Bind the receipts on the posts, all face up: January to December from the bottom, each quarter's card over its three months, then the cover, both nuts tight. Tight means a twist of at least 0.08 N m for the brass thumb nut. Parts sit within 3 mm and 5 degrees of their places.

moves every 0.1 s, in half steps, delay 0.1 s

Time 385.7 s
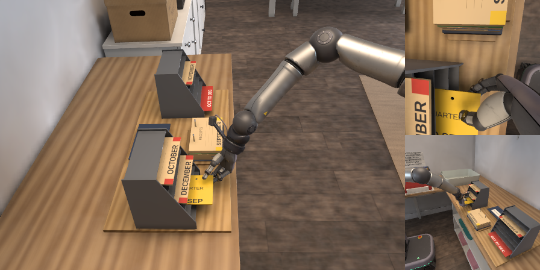C540 R494683420426538445524592531024t510523604i519561605m506560605r492532549e577599456

hold
Rt500501500
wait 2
R513502507502500497500t503502500i502493500m502496500r500502507
R526504516504500495500i502490500
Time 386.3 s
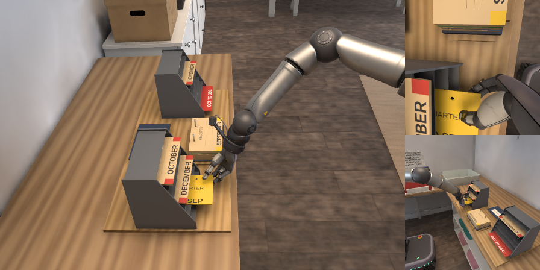C540 R494683420426538445524592531024t510524604i518561605m504561605r492532549e577599456

R545502530509502491500i501496500m501496500r500502505
R556500535509506487500t501501500i500496500m500495500
R555496520508518489500m500495500
R545496496504532491500t500502500i500499500m500499500
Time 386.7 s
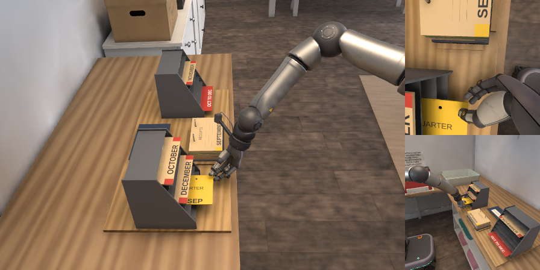C540 R500683425427544448529589534015t512526604i520553605m505555605r492534556e579597458

R533496472500542493500t501510497i499496498m500497498r500500498
R525498459499546494500t500503499i500498499m500498499r500500499
R518498454497548498500t500498501i500500501m500499501r500500501
R515498452496550499500r500500501
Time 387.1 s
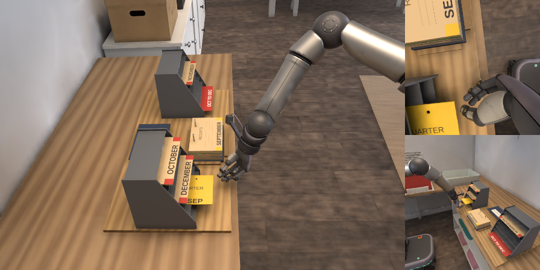C540 R505683423420547462538588529006t513532603i519550604m505552604r492534554e577588453

R510498448496550502500
R509498447496550502500
R505498445496550502500
R507498443496550502500
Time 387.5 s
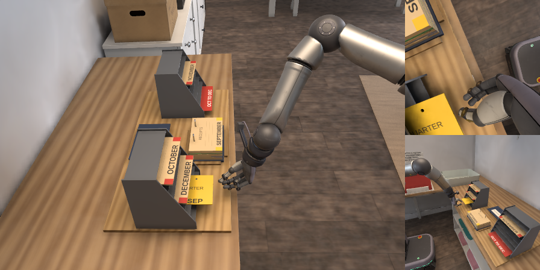C540 R507683415413547486545588515012t513527605i520552606m505552606r492534555e573589449

R507498443496550502500
R507500443498548503500
R504500444496548505500
R503500445496548505500
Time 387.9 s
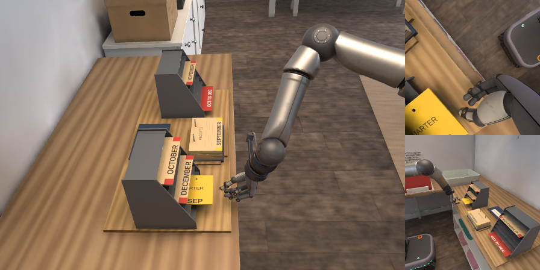C540 R508683408411546506546589503012t513527605i520552606m505552606r492534555e569592444

R501500447496550505500
R501500447498548503500
R500500446498548503500
R499500447498548503500
